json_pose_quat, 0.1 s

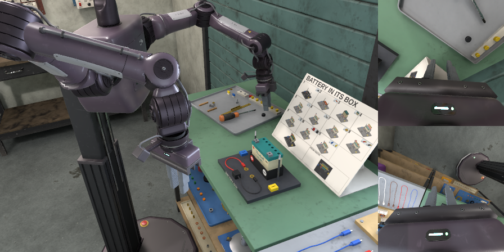R 355 -430 294, 0 0 -100, -87 50 1, 21. L 574 309 110, 14 -5 -99, 31 95 0, 27. Base. Camera 531 -984 814, -21 83 -52, 98 19 -8
{"right": {"position": [0.355, -0.430, 0.294], "rotation": [0.000, 0.500, -0.866, -0.003], "gripper": 0.021}, "left": {"position": [0.574, 0.309, 0.110], "rotation": [0.071, 0.157, 0.985, -0.012], "gripper": 0.027}, "base": [0.000, 0.000, 0.000]}

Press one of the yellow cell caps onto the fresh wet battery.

{"right": {"rotation": [0.001, 0.500, -0.866, -0.003]}, "left": {"position": [0.592, 0.358, 0.094], "rotation": [0.085, 0.097, 0.992, -0.005]}}
